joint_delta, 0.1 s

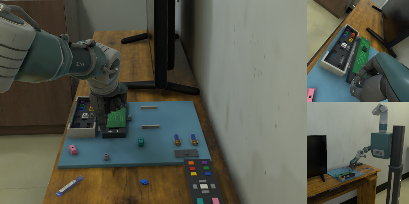R joints 61 62 -92 114 82 -32 -25, 422 -106 60, 2 6 -100, 34 94 6, 1, tips 16 35 124, 16 59 125, 6 43 69, -10 41 61, -22 41 55. Torso joints 625. Base. Camera 253 -1047 516, 27 88 -39, 95 -30 -1

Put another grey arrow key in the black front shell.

R509451488534385485640499t500504499i500496499m500500500r500500499l500499500 T501 B500500500
